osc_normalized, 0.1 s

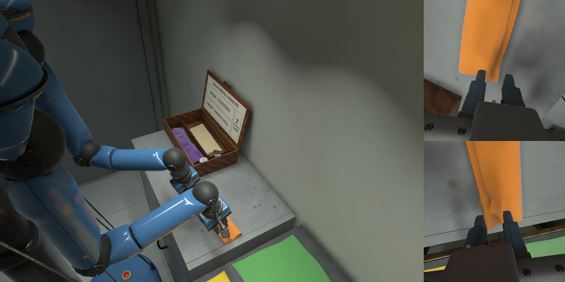R 455 -213 64, 25 2 -97, 96 9 26, 26. L 433 -40 64, 25 2 -97, -96 -11 -25, 26. Base. Camera 178 -635 880, 38 66 -65, 87 -50 0

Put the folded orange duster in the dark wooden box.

[0.012, 0.004, 0.008, 0.021, 0.007, -0.083, 0.34, 0.014, -0.001, 0.007, -0.018, 0.004, 0.085, 0.34, 0.000, 0.000, 0.000]
